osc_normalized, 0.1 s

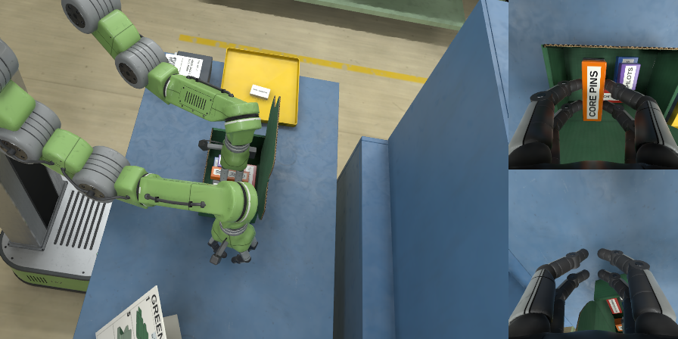R 602 -305 951, 8 0 -100, -94 33 -8, 12, tips 19 -14 146, 18 14 146, -18 15 146, -18 -14 146. L 570 -89 930, 0 0 -100, -2 100 0, 27, tips 19 21 146, 18 -22 146, -18 -22 146, -18 21 146. Base. Camera 553 -748 2064, 6 52 -85, 98 11 13

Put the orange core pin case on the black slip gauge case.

[0.000, 0.000, 0.000, 0.000, 0.000, 0.000, 0.80, 0.000, 0.000, 0.000, 0.000, 0.000, 0.000, 0.000, 0.000, 0.000, 0.000, 0.000, 0.000, -0.001, 0.000, -0.023, 0.000, 0.000, 0.000, 0.82, 0.000, 0.000, 0.000, 0.000, 0.000, 0.000, 0.000, 0.000, 0.000, 0.000, 0.000, 0.000, 0.000, 0.000, 0.000]
